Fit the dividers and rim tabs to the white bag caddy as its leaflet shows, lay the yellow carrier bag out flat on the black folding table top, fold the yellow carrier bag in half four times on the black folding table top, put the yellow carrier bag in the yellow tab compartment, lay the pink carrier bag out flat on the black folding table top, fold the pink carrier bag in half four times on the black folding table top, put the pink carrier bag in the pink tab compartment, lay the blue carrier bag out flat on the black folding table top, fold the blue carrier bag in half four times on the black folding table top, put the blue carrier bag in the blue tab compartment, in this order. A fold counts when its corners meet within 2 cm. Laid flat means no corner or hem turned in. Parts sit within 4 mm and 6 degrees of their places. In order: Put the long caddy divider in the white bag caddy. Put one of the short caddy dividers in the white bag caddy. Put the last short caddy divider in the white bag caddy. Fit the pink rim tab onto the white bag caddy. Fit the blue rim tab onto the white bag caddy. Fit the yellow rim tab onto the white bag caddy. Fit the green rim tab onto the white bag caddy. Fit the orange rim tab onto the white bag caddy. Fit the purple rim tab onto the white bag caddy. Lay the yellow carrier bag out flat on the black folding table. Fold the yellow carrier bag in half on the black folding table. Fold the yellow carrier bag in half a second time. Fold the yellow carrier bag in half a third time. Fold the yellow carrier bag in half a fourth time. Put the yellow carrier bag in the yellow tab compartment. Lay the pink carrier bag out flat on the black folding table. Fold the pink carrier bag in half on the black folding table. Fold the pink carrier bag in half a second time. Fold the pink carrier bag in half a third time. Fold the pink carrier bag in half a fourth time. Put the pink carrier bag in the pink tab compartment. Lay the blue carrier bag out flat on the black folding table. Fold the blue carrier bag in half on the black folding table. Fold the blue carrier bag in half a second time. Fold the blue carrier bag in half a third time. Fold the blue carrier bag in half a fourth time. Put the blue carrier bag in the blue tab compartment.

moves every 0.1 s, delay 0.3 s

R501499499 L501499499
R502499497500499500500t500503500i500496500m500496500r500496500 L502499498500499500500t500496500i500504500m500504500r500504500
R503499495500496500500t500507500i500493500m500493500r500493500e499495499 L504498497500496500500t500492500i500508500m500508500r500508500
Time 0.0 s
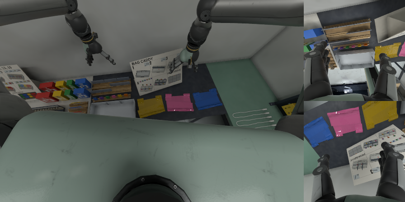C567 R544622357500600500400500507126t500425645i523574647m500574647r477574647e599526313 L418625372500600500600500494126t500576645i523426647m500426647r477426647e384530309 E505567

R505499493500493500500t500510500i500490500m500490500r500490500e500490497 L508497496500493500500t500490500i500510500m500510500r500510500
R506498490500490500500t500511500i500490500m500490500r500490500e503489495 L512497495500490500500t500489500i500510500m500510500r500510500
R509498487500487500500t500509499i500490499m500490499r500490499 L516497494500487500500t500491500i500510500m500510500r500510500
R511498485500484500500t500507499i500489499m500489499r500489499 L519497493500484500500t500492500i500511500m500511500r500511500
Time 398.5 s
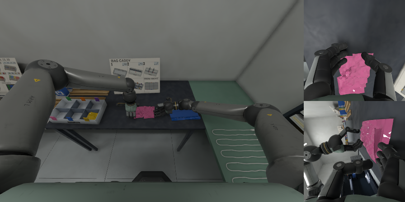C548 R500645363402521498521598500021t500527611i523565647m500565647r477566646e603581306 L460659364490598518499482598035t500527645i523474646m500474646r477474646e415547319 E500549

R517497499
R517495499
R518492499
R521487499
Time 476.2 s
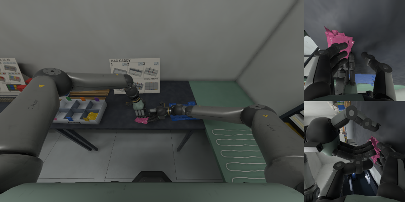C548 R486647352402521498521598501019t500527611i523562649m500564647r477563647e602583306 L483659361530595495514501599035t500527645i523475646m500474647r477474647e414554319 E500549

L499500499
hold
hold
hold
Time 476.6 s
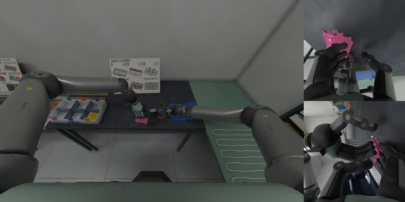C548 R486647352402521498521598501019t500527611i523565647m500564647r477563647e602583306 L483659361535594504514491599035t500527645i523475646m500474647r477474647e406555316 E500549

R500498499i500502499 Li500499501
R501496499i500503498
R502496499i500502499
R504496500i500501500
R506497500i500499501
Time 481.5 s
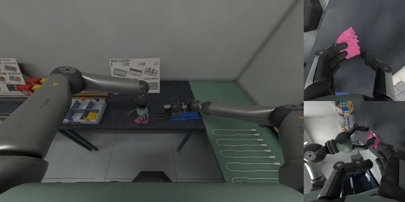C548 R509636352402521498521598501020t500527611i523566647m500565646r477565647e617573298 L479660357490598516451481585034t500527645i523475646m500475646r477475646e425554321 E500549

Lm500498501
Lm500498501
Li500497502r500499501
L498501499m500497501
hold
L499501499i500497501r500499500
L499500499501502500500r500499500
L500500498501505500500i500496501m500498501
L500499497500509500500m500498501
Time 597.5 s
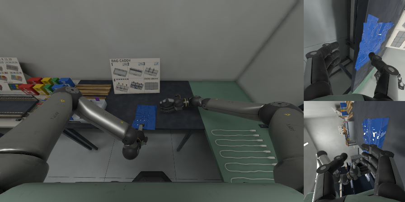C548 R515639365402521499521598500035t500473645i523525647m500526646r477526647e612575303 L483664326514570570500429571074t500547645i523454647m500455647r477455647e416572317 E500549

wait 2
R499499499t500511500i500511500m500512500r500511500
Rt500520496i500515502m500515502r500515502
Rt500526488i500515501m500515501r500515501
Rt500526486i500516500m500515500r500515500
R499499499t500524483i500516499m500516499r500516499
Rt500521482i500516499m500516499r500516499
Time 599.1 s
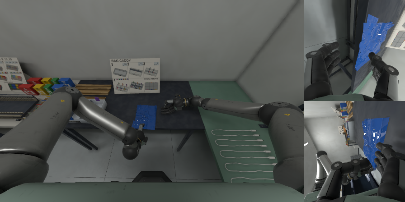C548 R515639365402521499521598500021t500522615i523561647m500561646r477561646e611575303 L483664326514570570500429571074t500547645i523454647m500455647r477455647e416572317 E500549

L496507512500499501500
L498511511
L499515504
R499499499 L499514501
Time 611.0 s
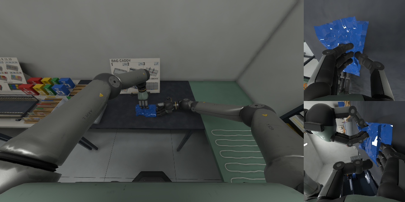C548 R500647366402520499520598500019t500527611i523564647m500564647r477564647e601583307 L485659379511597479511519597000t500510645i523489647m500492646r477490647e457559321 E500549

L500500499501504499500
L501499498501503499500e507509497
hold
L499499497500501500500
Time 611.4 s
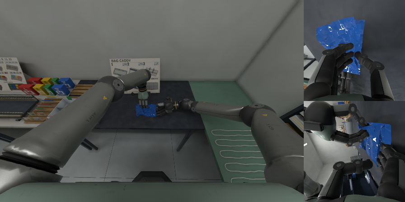C548 R500647366402520499520598500019t500527611i523564647m500564647r477564647e601583307 L485659380510597480517518597000t500510645i523489647m500492646r477490647e460562320 E500549

hold
hold
hold
hold
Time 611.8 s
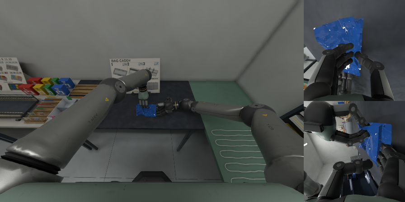C548 R500647366402520499520598500019t500527611i523564647m500564647r477564647e601583307 L486659380510597480520518596000t500510645i523489647m500492646r477490647e461563319 E500549

L499499501502500500500t500505500i500499500m500495501r500498500e499499501
L499499504503500500500t500509500i500495500m500490501r500494500e497497501
L499499504503500501500t500514500i500492500m500485501r500491500e499497501
L499500504504500501500t500513500i500489500m500487500r500489500e501501500
L500501504505500500500t500511500i500489500m500490500r500489500
L500500503507499500500
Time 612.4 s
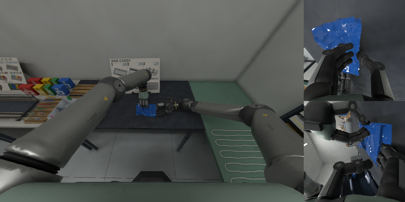C548 R500647366402520499520598500019t500527611i523564647m500564647r477564647e601583307 L486659381510598482520516597006t500512645i523488646m500489646r477488647e460562320 E500549

L499500502508499501500
L498499502509500501500
L499500501508500501500
L500500500507499501500
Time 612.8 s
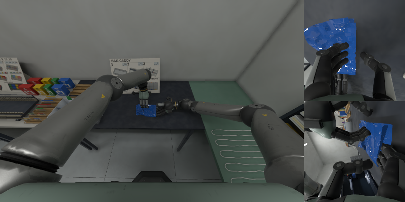C548 R500647366402520499520598500019t500527611i523564647m500564647r477564647e601583307 L486660384509599490519509598032t500525645i523476647m500476647r477477647e458560320 E500549

L500501499507499500500e485501503
L499502499506499500500
L498503499506499501500
L499503498506499501500
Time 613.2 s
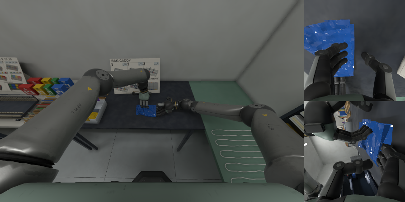C548 R500647366402520499520598500019t500527611i523564647m500564647r477564647e601583307 L486660385507600500518499598035t500527645i523475647m500475647r477475647e449556322 E500549

R501499499
R501498499
R503497499 Li500499501
R505496499
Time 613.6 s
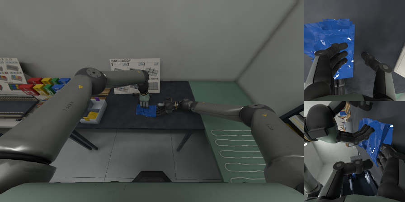C548 R500647366402520499520598500019t500527611i523564647m500564647r477564647e601583307 L486661386505599511517489598035t500527645i523475646m500475647r477475647e443555323 E500549

R509496499
R511497499 L499503499i500498502
R514498500 Lm500499500
R516498500
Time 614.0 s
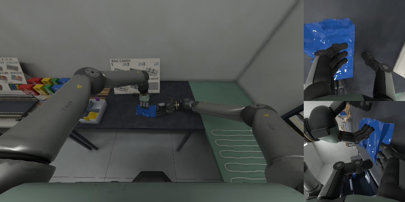C548 R502647366402520499520598500021t500527611i523566647m500565647r477565647e602582306 L486661386505599511516488598034t500527645i523475646m500475646r477475647e443555323 E500549

R517497500
R517495499
R519491499
R520486499
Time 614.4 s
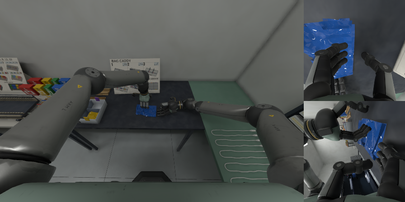C548 R508646366402520499520598500021t500527611i523566647m500566647r477565647e605581305 L486661386505599511516488598035t500527645i523475646m500475646r477475647e443555323 E500549

R521482499 Li500497502
R521480499
R513487499
hold
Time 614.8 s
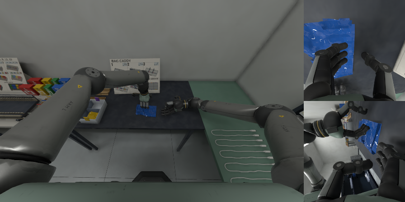C548 R517642366402520499520598500021t500527611i523566647m500566647r477565647e610578302 L486661386505599511516488598035t500527645i523475646m500475646r477475647e443555323 E500549

R499499499
hold
L499502499
L499493499
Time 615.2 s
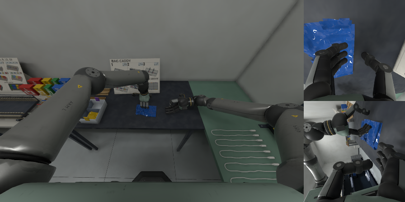C548 R523637366402520499520598500021t500527611i523566647m500566647r477565647e614574301 L486661386505599511516488598035t500527645i523475647m500474646r477475647e443555323 E500549

L499485498i500497501
L501484496501499499500i500500499
L504488491502499500500i500501499
R499499499 L510493478502498500500i500502499
L517495466503497500500
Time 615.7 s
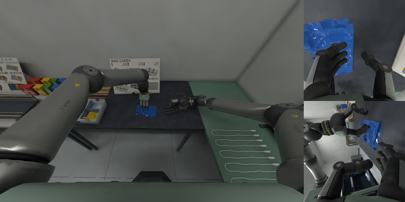C548 R523637365402520499520598500021t500527611i523566647m500566647r477565647e615573300 L486658385505599511516488598035t500527645i523473648m500474646r477475647e441553322 E500549

L520497462504496501500
L519498465503497501500
L512501476502498500500
L504504489501498500500
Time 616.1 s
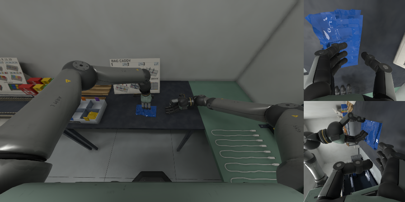C548 R523637366402520499520598500021t500527611i523566647m500566647r477565647e615574300 L491655377505599515513485598035t500527645i523474647m500474646r477475647e436549322 E500549

L499510496
L499514498500500500500
L499514498
L499511498
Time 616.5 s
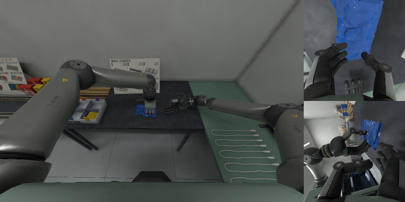C548 R523637366402520499520598500021t500527611i523566647m500566647r477565647e614574300 L497655367503598519509481598035t500527645i523474647m500474646r477475647e436549323 E500549

hold
L499499499
L499489500r500499500
L498479500
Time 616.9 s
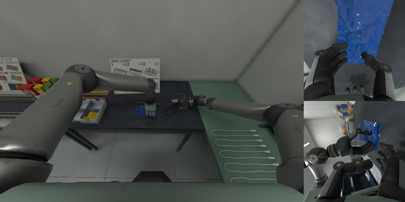C548 R523637366402520499520598500021t500527611i523566647m500566647r477565647e615574300 L497661367503598519509481598035t500527645i523475646m500475646r477475647e437553323 E500549

L493479501
L484488501
L468492504e478492498
L456495505e469491496
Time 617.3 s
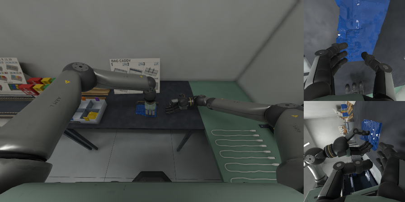C548 R523637366402520499520598500021t500527611i523566647m500566647r477565647e614574300 L496657367503598519509481598035t500527645i523475647m500474646r477475647e436550322 E500549

L457497505
L464498503
L480502501
L493508499
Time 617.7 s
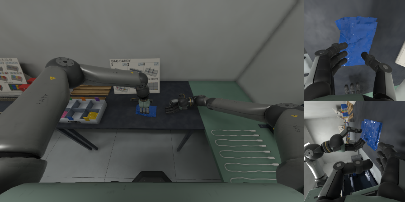C548 R522637366402520499520598500021t500527611i523566647m500566647r477565647e614574300 L484653369503598519509481598035t500527645i523475647m500474646r477474647e426546321 E500549

L500515498
L500519498
L499516499
L499510499
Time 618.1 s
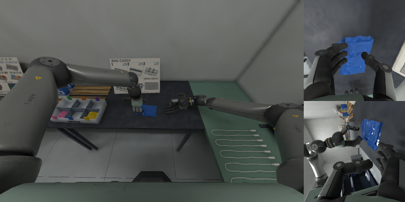C548 R523637366402520499520598500021t500527611i523566647m500566647r477565647e615573300 L475654370503598519509481598035t500527645i523475647m500474646r477474647e419545320 E500549

L499502498
L499494499
L499485500
L499478500500499500500
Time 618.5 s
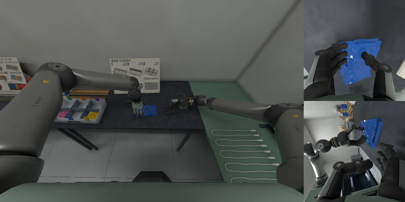C548 R523637366402520499520598500021t500527611i523566647m500566647r477565647e615573300 L475661369503598519509481598035t500527645i523475646m500475646r477475646e420550320 E500549

L500484500500493500500
L501494501500486500500
L502500501500482500500
L503500502500481501500
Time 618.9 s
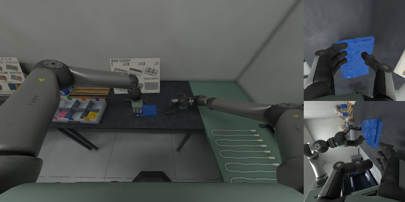C548 R523637366402520499520598500021t500527611i523566647m500566647r477565647e615573300 L474656369503598519509481598035t500527645i523475647m500474646r477475646e418547320 E500549

L504499502500481501500
L505499503500482500500e518502503
L506499504500482500500e518504504
L506499504500482501500e520507504
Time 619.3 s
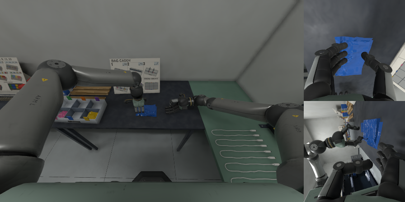C548 R523637366402520499520598500021t500527611i523566647m500566647r477565647e615573300 L475654370499598519488481597035t500527645i523475647m500474646r477475646e422548321 E500549

L507500504500482501500
L508499506501482500500
L508499506501481500500
L508499505500483501500
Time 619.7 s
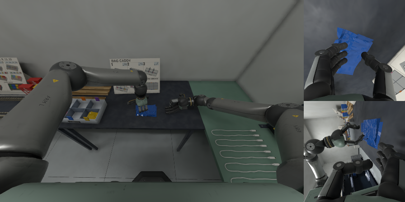C548 R523637366402520499520598500021t500527611i523566647m500566647r477565647e615573300 L478654372492598517458481589035t500527645i523475647m500474646r477475646e429550322 E500549

L505499503500490501500
L502499500500496500500
L499499499
hold
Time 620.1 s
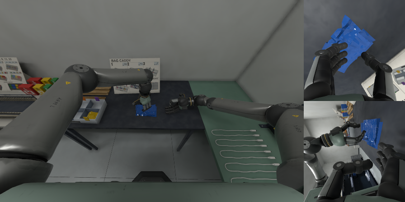C548 R523637366402520499520598500021t500527611i523566647m500566647r477565647e615573300 L481654375488598515438481576035t500527645i523475647m500474646r477475646e438553323 E500549

hold
hold
L500499500
hold
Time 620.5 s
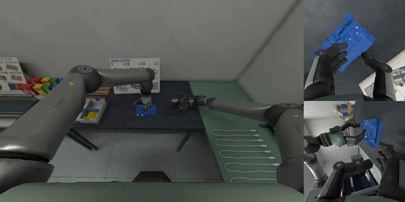C548 R523637366402520499520598500021t500527611i523566647m500566647r477565647e615573300 L482654376487598514433481572035t500527645i523475647m500474646r477475646e440553323 E500549

hold
hold
L499505499
L500509499
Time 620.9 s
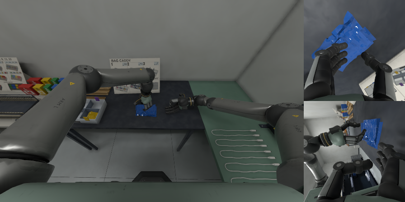C548 R523637366402520499520598500021t500527611i523566647m500566647r477565647e615573300 L482654376487598514434481572035t500527645i523475647m500474646r477475646e440553323 E500549

L500510498
L499508499
L499507498
L499507498
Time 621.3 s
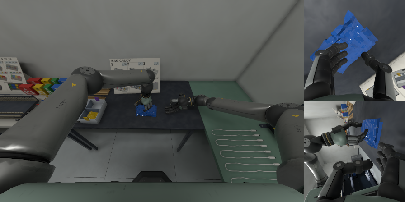C548 R523637366402520499520598500021t500527611i523566647m500566647r477565647e615573300 L483657376487598514434481572035t500527645i523475647m500474646r477475646e441555323 E500549

L499506499
L499504499
hold
hold
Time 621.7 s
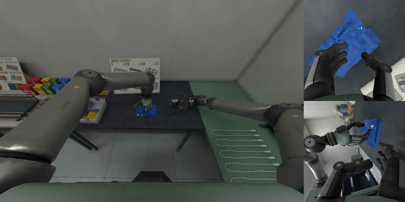C548 R523637366402520499520598500021t500527611i523566647m500566647r477565647e615573300 L483660376486598514434481572035t500527645i523475647m500474646r477475646e442557322 E500549

hold
Li500499500r500499501
hold
Lm500499501
L499500499r500498501
hold
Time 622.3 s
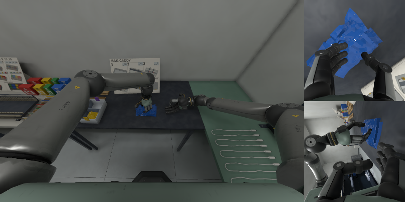C548 R523637366402520499520598500021t500527611i523566647m500566647r477565647e615573300 L483660376487598514434481572035t500527645i523475646m500475646r477476646e442558323 E500549

L499500498500503500500
L499500496500507500500m500499501r500498501
L500500494500511500500r500497501
L501500492500515500500
L502500492500517500500
L502500492500517500500m500498500
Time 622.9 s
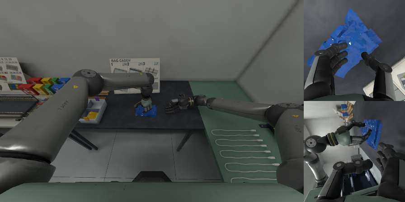C548 R523637366402520499520598500021t500527611i523566647m500566647r477565647e615573300 L483660375488598515439481577034t500527645i523475646m500475647r477475647e440557322 E500549

L502501492500517500500
L502500492500517500500
L502500492500517500500
L502501492500517500500
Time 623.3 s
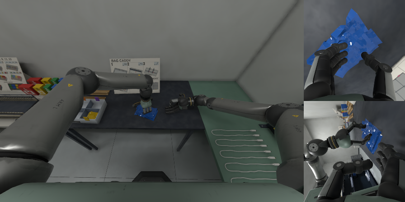C548 R523637366402520499520598500021t500527611i523566647m500566647r477565647e615573300 L484660372492598517460481590034t500527645i523475646m500475647r477475647e437555322 E500549

L502501492500517500500
L501500492500517500500
L502500492500517500500r500496501
L502500492500517500500
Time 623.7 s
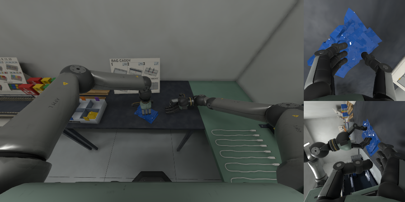C548 R523637366402520499520598500021t500527611i523566647m500566647r477565647e615573300 L486660370497598519484481597035t500527645i523474646m500475647r477475647e433553322 E500549

L502501492500517500500
L501501491500517500500
L501500490500517500500
L500500491500517500500
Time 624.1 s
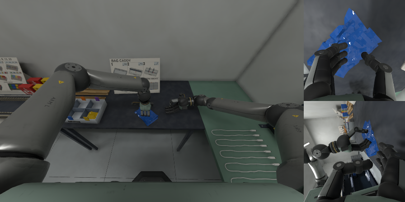C548 R523637366402520499520598500021t500527611i523566647m500566647r477565647e615573300 L487660367501598519509481598035t500527645i523474646m500474647r477475647e431551322 E500549

L499500491500517500500
L499501491500516500500
L498501491500517500500
L497500491500517500500r500496500
